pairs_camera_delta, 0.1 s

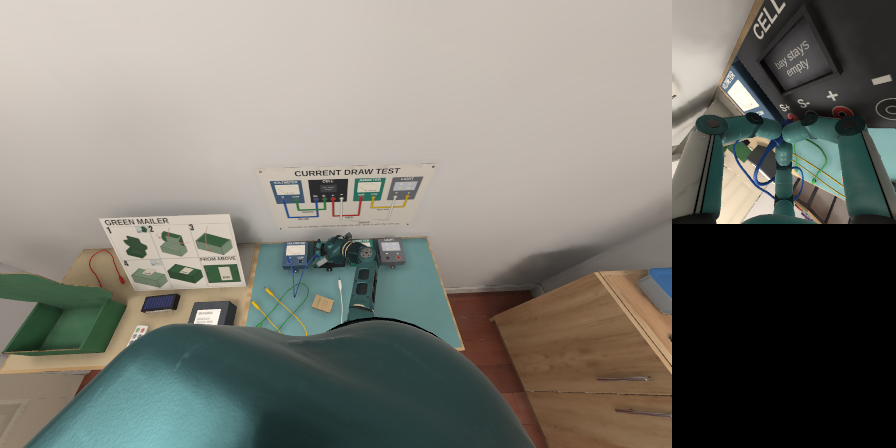R -72 135 879, -67 38 64, 30 93 -24, 7, tips 0 -12 136, 7 4 133, -13 8 135. Base. Head 31 54. Camera 847, 0 -58 -81

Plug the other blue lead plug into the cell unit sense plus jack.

position x=+0 y=+3 z=+4 rotation rx=-0.1 ry=+0.1 rz=-0.1 grip=-7 thumb thumb_x=-1 thumb_y=+12 thumb_z=-10 index index_x=-5 index_y=-2 index_z=-1 middle middle_x=+15 middle_y=-13 middle_z=-16 | base forward=+0 left=+0 turn_left=+0.0 | head pan=-0.1 tilt=+0.0
